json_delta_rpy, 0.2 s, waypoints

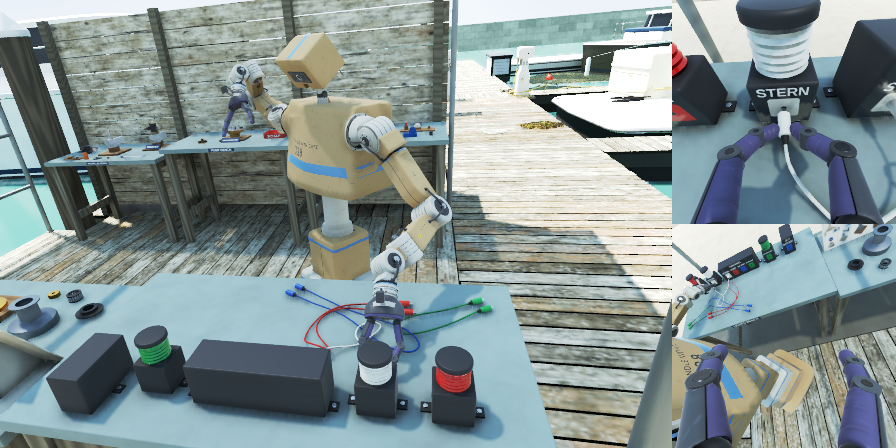R 221 -281 1283, 42 54 -73, 46 -82 -34, 126, tips 0 -74 146, 0 74 147. L 411 681 903, 63 53 -57, 64 -77 0, 9, tips 0 14 146, 0 -12 146. Base. Camera 879 1206 1562, -53 -74 -41, -78 61 -8

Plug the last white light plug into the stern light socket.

{"right": {"position": {"x": -0.5, "y": -0.6, "z": -0.2}}, "left": {"position": {"x": 4.7, "y": 3.7, "z": 0.8}, "grip": 0.00, "thumb": {"thumb_x": 0.0, "thumb_y": -17.0, "thumb_z": -7.6}, "index": {"index_x": 0.0, "index_y": 25.0, "index_z": -13.2}}}
